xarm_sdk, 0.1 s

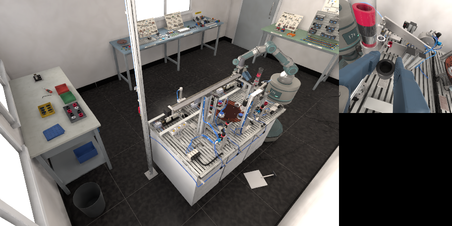R 497 -236 1030, -6 82 -57, 100 9 2, 37. Base. Camera 2384 669 2240, -45 -57 -68, -78 62 0
arm.set_servo_cartesian([497.5, -236.0, 1030.0, 178.4, -55.0, 96.3])
arm.set_gripper_position(352)
base.move(0.0, 0.0, 0.0)

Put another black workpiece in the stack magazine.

arm.set_servo_cartesian([493.0, -234.8, 1098.5, 179.8, -55.7, 93.4])
arm.set_gripper_position(266)
base.move(0.2, 0.0, 0.0)
